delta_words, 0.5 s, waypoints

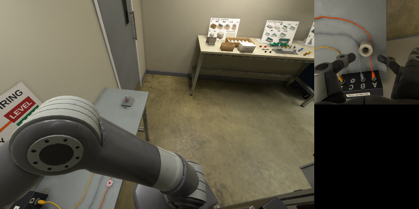R -418 662 -98, 1 100 0, -36 0 -93, 59, tips 0 -43 166, 30 123 158, 0 40 168, -30 124 157. Base. Camera 750, 0 73 68, 100 0 0

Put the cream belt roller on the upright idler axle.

R right 1 down 13 tipaway 0 open 1t500500499i500501499m500500501r500500500 B500500500
